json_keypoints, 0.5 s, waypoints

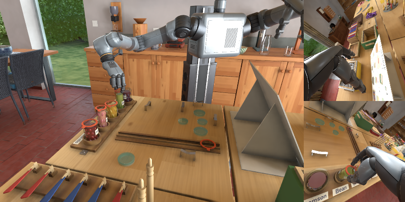R 262 -615 129, 0 0 -100, 94 34 0, 21, tips 17 16 124, 25 64 125, 6 43 73, -13 40 65. L 588 -44 384, 0 0 -100, -100 0 0, 96, tips 17 13 122, 29 -106 123, 6 -107 125, -18 -107 121. Base. Camera 1136 -673 458, -88 22 -41, 25 97 0
{"right": {"points": [262.9, -615.6, 249.0, 243.2, -622.5, 129.1, 281.6, -608.5, 128.9], "thumb": [16.6, 16.4, 123.9], "index": [25.1, 64.2, 125.0], "middle": [5.6, 43.5, 72.9], "ring": [-13.1, 40.3, 65.2]}, "left": {"points": [588.3, -44.3, 504.3, 530.4, -44.3, 384.3, 646.4, -44.3, 384.3], "thumb": [16.9, 12.6, 122.0], "index": [29.1, -106.0, 123.5], "middle": [5.6, -106.9, 124.6], "ring": [-18.0, -107.0, 121.0]}, "base": [0.0, 0.0, 0.000]}

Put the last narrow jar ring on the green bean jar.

{"right": {"points": [262.9, -615.4, 249.1, 242.0, -622.8, 129.2, 283.0, -607.8, 129.0], "thumb": [16.7, 14.2, 123.9], "index": [25.1, 66.4, 125.1], "middle": [5.6, 43.5, 72.8], "ring": [-13.1, 40.3, 65.8]}, "left": {"points": [588.5, -44.4, 504.2, 530.6, -44.4, 384.2, 646.6, -44.4, 384.2]}}
